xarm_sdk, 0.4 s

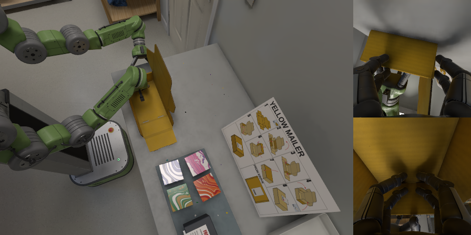R 461 71 31, 1 41 -91, -100 1 0, 16, tips 19 -16 146, 18 16 146, -18 15 146, -18 -16 147. L 512 109 64, -15 -86 -48, 97 -5 -22, 93, tips 19 55 147, 18 -54 146, -18 -55 146, -18 55 146. Base. Camera 447 -481 885, 16 34 -93, 93 -36 3
right.set_servo_cartesian([461.4, 71.1, 30.6, -179.8, 24.0, -90.7])
right.set_gripper_position(108)
right.move_thumb(18.9, -16.3, 146.5)
right.move_index(18.4, 15.7, 146.5)
right.move_middle(-18.4, 14.5, 146.1)
right.move_ring(-18.4, -16.1, 147.0)
left.set_servo_cartesian([512.3, 109.1, 63.6, -155.7, 58.2, 107.8])
left.set_gripper_position(629)
left.move_thumb(18.9, 54.9, 147.2)
left.move_index(18.4, -54.5, 146.3)
left.move_middle(-18.4, -55.5, 146.1)
left.move_ring(-18.4, 55.4, 146.3)
base.move(0.0, 0.0, 0.0)

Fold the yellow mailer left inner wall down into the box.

right.set_servo_cartesian([464.9, 57.6, 51.9, -180.1, 18.9, -90.6])
right.set_gripper_position(106)
right.move_index(18.4, 15.9, 147.1)
right.move_middle(-18.4, 17.1, 147.1)
right.move_ring(-18.4, -15.7, 146.4)
left.set_servo_cartesian([515.0, 118.7, 62.2, -157.8, 58.7, 105.9])
left.set_gripper_position(614)
left.move_thumb(18.9, 55.0, 147.2)
left.move_index(18.4, -51.8, 147.3)
left.move_middle(-18.4, -55.6, 146.2)
left.move_ring(-18.4, 54.9, 145.9)
base.move(0.0, -0.1, 0.0)
